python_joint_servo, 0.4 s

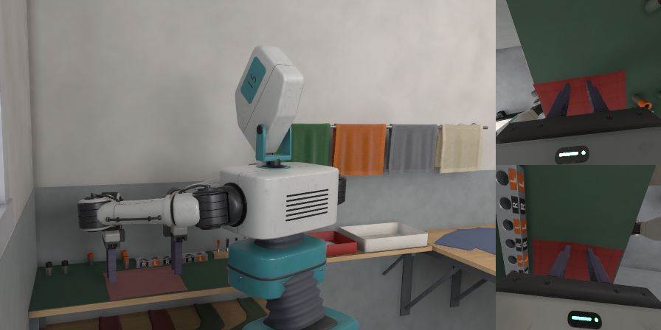R joints 91 -4 -104 67 -83 78 0, 475 71 34, 0 0 -100, -94 34 0, 40. L joints 82 43 -89 78 -95 85 -74, 542 283 32, -1 0 -100, 94 -33 0, 40. Torso joints 328. Base. Camera -870 913 609, 75 -65 -13, -65 -76 2
right.servo_j([1.588, -0.073, -1.808, 1.169, -1.456, 1.358, 0.003])
right.gripper.move(0.040)
left.servo_j([1.431, 0.752, -1.547, 1.361, -1.651, 1.482, -1.298])
left.gripper.move(0.040)
torso.move(0.328)
base.move(0.000, 0.000, 0.000)

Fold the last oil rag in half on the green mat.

right.servo_j([1.559, -0.080, -1.825, 1.155, -1.475, 1.334, -0.001])
left.servo_j([1.406, 0.745, -1.557, 1.356, -1.675, 1.446, -1.302])
